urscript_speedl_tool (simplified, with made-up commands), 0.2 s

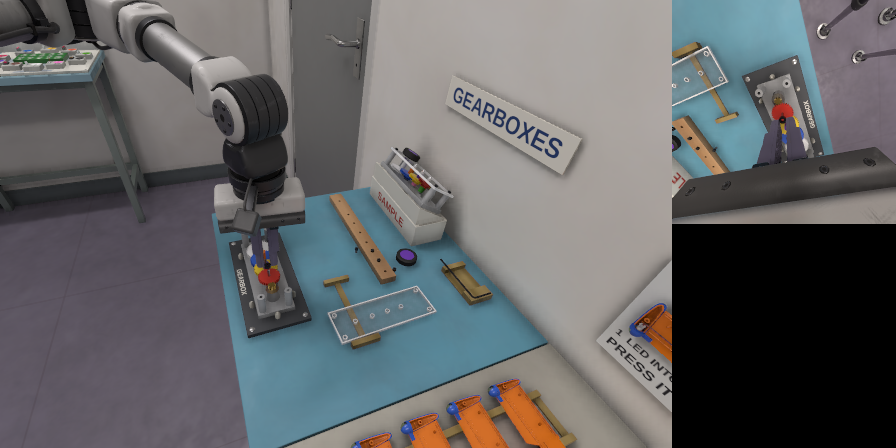R -85 367 368, 0 100 0, -97 0 -25, 8. Base. Camera 444, 3 63 78, 100 -5 0

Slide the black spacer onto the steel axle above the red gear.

speedl(in_tool([-0.002, -0.004, 0.015, 0.00, 0.00, 0.00]), a=5)
rq_move(241)
set_base([0.000, 0.000, 0.00])
